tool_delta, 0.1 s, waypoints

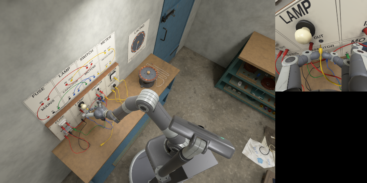R -284 1296 624, -81 46 36, 56 41 73, 4, tips 0 -16 159, 30 105 173, 0 12 161, -30 93 176. Base. Camera 2381, 6 85 53, 100 -7 0

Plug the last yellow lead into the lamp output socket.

R502499504500499500496t500510494i500502498m500485492r500501499 B500500500
